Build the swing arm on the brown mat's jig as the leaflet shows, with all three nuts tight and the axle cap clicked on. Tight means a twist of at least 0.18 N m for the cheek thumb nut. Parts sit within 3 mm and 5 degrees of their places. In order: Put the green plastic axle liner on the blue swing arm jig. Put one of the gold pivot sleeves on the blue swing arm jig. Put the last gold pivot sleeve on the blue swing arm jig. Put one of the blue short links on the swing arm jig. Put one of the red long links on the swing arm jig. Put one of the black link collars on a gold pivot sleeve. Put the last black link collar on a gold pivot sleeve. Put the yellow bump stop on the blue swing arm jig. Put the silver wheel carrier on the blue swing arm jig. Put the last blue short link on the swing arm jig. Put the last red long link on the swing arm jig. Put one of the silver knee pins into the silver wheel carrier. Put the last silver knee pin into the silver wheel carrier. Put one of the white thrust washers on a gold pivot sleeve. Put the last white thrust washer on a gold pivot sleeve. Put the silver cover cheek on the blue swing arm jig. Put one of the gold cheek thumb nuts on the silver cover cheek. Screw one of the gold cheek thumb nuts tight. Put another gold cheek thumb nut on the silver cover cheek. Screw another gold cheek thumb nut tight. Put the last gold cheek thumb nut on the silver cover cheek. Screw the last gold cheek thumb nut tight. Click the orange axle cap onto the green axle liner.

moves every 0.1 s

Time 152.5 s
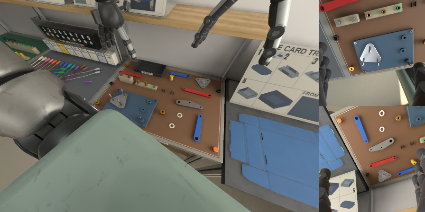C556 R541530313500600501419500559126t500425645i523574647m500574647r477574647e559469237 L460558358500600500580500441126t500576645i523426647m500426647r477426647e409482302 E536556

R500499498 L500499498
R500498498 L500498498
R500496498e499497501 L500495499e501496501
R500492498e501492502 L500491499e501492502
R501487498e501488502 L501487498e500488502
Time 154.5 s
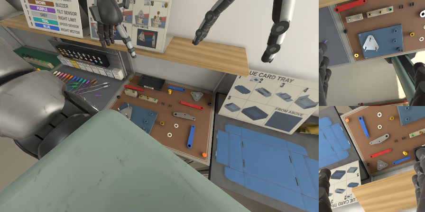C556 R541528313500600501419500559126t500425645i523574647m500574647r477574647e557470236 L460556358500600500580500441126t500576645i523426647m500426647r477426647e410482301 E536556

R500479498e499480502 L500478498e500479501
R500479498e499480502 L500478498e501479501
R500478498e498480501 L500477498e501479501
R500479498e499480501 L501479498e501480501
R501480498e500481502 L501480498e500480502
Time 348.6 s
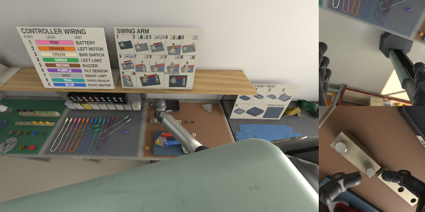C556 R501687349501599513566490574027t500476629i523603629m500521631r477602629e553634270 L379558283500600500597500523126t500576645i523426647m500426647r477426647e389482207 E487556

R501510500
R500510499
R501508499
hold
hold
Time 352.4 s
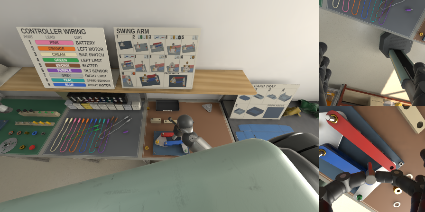C556 R534676312500599512566491575010t500483628i523579645m500511630r477578645e589629237 L379559283500600500597500523126t500576645i523426647m500426647r477426647e388482208 E487556

R530510473
R516507484
hold
R501501500
hold
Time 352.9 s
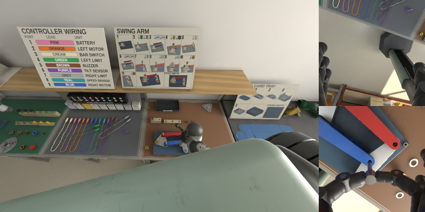C556 R542679305499599512566492575010t500483628i523578645m500511630r477578645e589625224 L379559283500600500597500523126t500576645i523426647m500426647r477426647e388482208 E487556

hold
R501502499
R501505499499500500500
R501506500
R501506500
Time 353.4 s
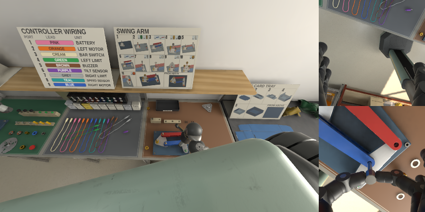C556 R542681305500599510566493575010t500483628i523578645m500511630r477578645e587626224 L379559283500600500597500523126t500576645i523426647m500426647r477426647e388482208 E487556

R501506500
R501505499
R501505499
R501506499
R501507499
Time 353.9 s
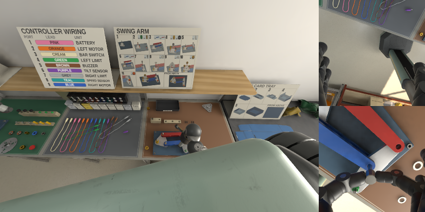C556 R542684305500599510566492575010t500483628i523578645m500511630r477578645e584626222 L379559283500600500597500523126t500576645i523426647m500426647r477426647e388482208 E487556

R500508500
R501508500
R501508499
R501508499
R501507499
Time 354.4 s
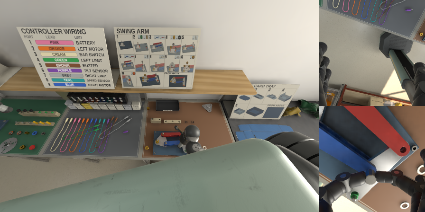C556 R542689305500599510566492575010t500483628i523578645m500511630r477578645e579627220 L379559283500600500597500523126t500576645i523426647m500426647r477426647e388482208 E487556

R501505499
hold
hold
Rt500507496m500490495
Rt500502499m500496499
Rt500499500m500500501
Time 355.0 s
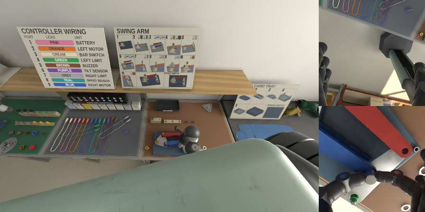C556 R542690305500599510566492575011t500483628i523578645m500512630r477578645e577627219 L379559283500600500597500523126t500576645i523426647m500426647r477426647e388482208 E487556

Rm500501500
Rt500499500
Rt500499500m500501499
Rt500496500m500503499
Rt500495500m500504499
Rt500495500m500503500
Rm500501500
Rt500497500
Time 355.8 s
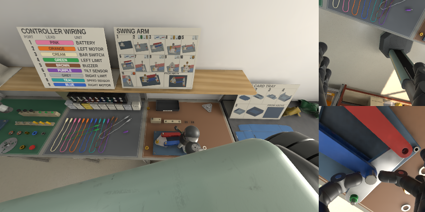C556 R542690305500599510566492575022t500477628i523578645m500516630r477578645e577627219 L379559283500600500597500523126t500576645i523426647m500426647r477426647e388482208 E487556

Rt500499500
Rt500501500i500503499r500503499
Rt500503501i500512493m500502501r500513493
Ri500514492r500517490
R501498499t500500501i500513492m500504500r500516489
R501490499t500498501i500511492m500504500r500511492
R499483502i500510493r500508493
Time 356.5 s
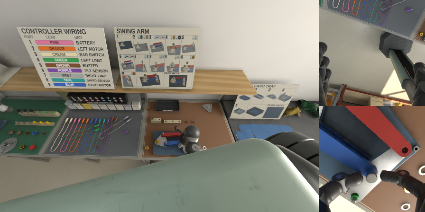C556 R542688305500599510566492575024t500478628i523595635m500520630r477597634e580627220 L379559283500600500597500523126t500576645i523426647m500426647r477426647e388482208 E487556

R487483514500499500500i500508494
R473487528500498500500r500502498
R463490535r500502498
R455490537501500500500
R453492536501501500500
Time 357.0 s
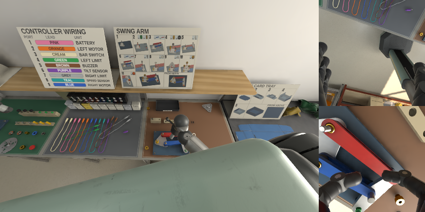C556 R526681320500599511565491576027t500477629i523603629m500521630r477598633e581632245 L379559283500600500597500523126t500576645i523426647m500426647r477426647e388482208 E487556

R453496535501501501500r500503498
R452503535501501501500
R454509535r500504496
R454512536r500503497
R455512535
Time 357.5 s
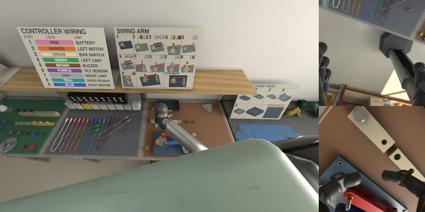C556 R500684340501599512566490574027t500476629i523603629m500521630r477601630e559634267 L379559283500600500597500523126t500576645i523426647m500426647r477426647e389482208 E487556

R462510531
R472507523501500500500
R485504512
hold
hold
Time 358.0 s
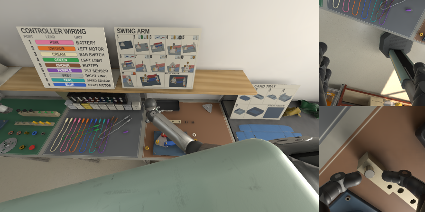C556 R487688350501599512566490574027t500476629i523603629m500521630r477602629e545631275 L379559283500600500597500523126t500576645i523426647m500426647r477426647e389482207 E487556

hold
R501504499
R501509499
R501510499
R501508499
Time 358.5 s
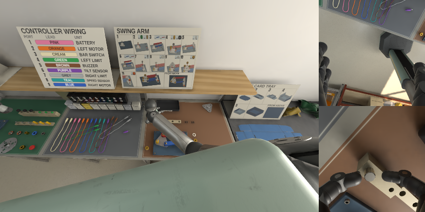C556 R487691350501599513566490574027t500476629i523603629m500521630r477602629e544631274 L379559283500600500597500523126t500576645i523426647m500426647r477426647e389482207 E487556

R501504499
R502501499
R502501499
hold
Rt500501500m500498500
Rt500504500m500495500
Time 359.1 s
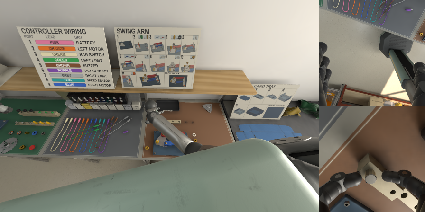C556 R487692350501599513566490574026t500477628i523603629m500521630r477602629e543632273 L379559283500600500597500523126t500576645i523426647m500426647r477426647e389482208 E487556

hold
Rt500504501m500495500
Rt500503501m500495500
Rt500503501m500495500
Rt500503500m500495500
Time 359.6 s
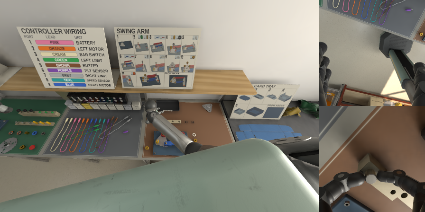C556 R487692350501599513566490574014t500482629i523603629m500513631r477602629e543632273 L379559283500600500597500523126t500576645i523426647m500426647r477426647e389482208 E487556

Rt500503500m500495500
Rt500500499m500497498
Rt500503498i500497502m500492495r500496504
Rt500507496i500494505m500487491r500494505
Rt500508496i500494505m500487492r500494505
Rt500509496i500494505m500487493r500494505
